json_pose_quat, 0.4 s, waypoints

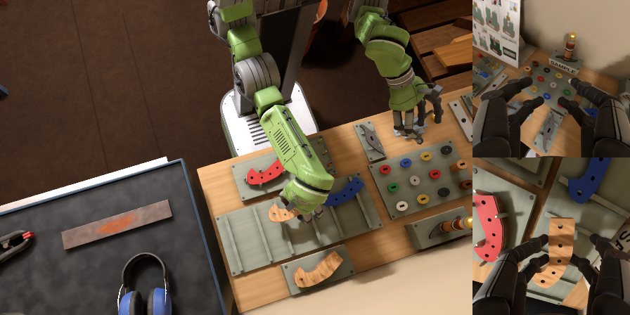R 525 -162 68, 0 0 -100, 90 43 0, 64, tips 19 -10 147, 18 69 147, -18 37 147, -18 -10 147. L 459 180 230, 68 36 -64, 47 -88 0, 60, tips 18 38 147, 18 -38 147, -18 -20 147, -18 20 147. Base. Camera 637 -368 1082, -28 8 -96, 30 95 -1
{"right": {"position": [0.525, -0.162, 0.068], "rotation": [0.000, 0.535, 0.845, 0.003], "gripper": 0.064, "thumb": [0.019, -0.010, 0.147], "index": [0.018, 0.069, 0.147], "middle": [-0.018, 0.037, 0.147], "ring": [-0.018, -0.010, 0.147]}, "left": {"position": [0.459, 0.180, 0.230], "rotation": [0.101, -0.880, -0.218, -0.409], "gripper": 0.060, "thumb": [0.018, 0.038, 0.147], "index": [0.018, -0.038, 0.147], "middle": [-0.018, -0.020, 0.147], "ring": [-0.018, 0.020, 0.147]}, "base": [0.000, 0.000, 0.000]}

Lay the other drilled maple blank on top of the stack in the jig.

{"right": {"position": [0.431, -0.178, 0.067], "rotation": [-0.008, 0.531, 0.847, -0.004], "gripper": 0.062, "thumb": [0.019, -0.008, 0.146], "index": [0.018, 0.070, 0.147], "middle": [-0.018, 0.028, 0.146], "ring": [-0.018, -0.005, 0.145]}, "left": {"gripper": 0.059, "index": [0.018, -0.037, 0.147]}}
